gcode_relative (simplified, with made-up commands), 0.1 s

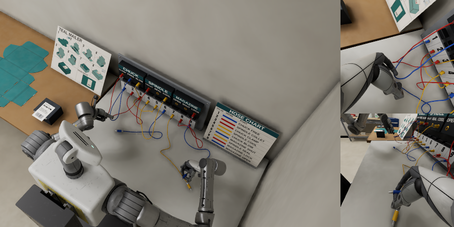R 460 -312 70, -47 13 -87, 44 89 -11, 2, tips 17 37 122, 19 62 123, 7 48 67, -11 46 60. L 514 219 131, 47 -69 -55, -19 -69 70, 12, tips 16 -31 122, 18 -71 123, 7 -47 80, -11 -44 71. Base. Camera -201 -482 1715, 49 23 -84, 53 -84 8

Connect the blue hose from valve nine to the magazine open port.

T1 G91 G1 X10.4 Y9.6 Z9.1 A-1.6 B1.4 C-6.0 S0.5
T1 M100 (thumb) 0.0 1.0 -0.1
T1 M100 (index) 0.0 -1.0 -1.0
